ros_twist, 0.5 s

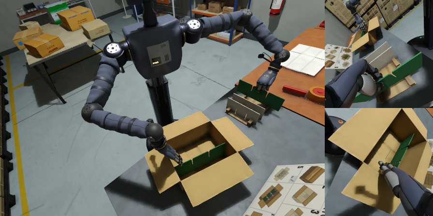R 544 -200 128, 8 -53 -84, 6 85 -53, 30, tips 56 104 75, 26 143 97, 5 153 102, -17 145 98, -40 123 85. L 357 534 121, 0 1 -100, -31 95 1, 0, tips 15 -36 124, 23 -50 125, 6 -50 125, -10 -40 64, -21 -40 58. Base. Camera 925 -214 862, -69 14 -71, 34 93 -15

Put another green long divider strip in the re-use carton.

right_twist: {linear: {x: 0.000, y: 0.000, z: 0.000}, angular: {x: 0.00, y: 0.00, z: 0.00}}
right_gripper: {position: 0.030}
right_thumb: {thumb_x: 0.000, thumb_y: 0.000, thumb_z: 0.000}
right_index: {index_x: 0.000, index_y: 0.000, index_z: 0.000}
right_middle: {middle_x: 0.000, middle_y: 0.000, middle_z: 0.000}
right_ring: {ring_x: 0.000, ring_y: 0.000, ring_z: 0.000}
right_little: {little_x: 0.000, little_y: 0.000, little_z: 0.000}
left_twist: {linear: {x: 0.014, y: -0.050, z: 0.184}, angular: {x: -0.01, y: -0.02, z: 0.05}}
left_gripper: {position: 0.000}
left_thumb: {thumb_x: 0.000, thumb_y: -0.005, thumb_z: -0.001}
left_index: {index_x: -0.001, index_y: 0.002, index_z: 0.001}
left_middle: {middle_x: -0.001, middle_y: 0.002, middle_z: 0.000}
left_ring: {ring_x: 0.000, ring_y: 0.000, ring_z: -0.008}
left_little: {little_x: -0.001, little_y: 0.000, little_z: -0.003}
cmd_vel: {linear: {x: 0.000, y: 0.000}, angular: {z: 0.000}}
